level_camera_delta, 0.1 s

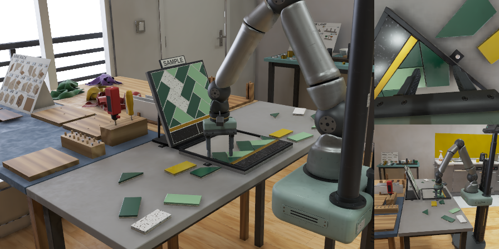R 97 547 1347, 0 100 0, -100 0 -4, 65. Base. Camera 581, -1 31 95, 100 3 0

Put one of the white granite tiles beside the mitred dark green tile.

R500498500 B500500500
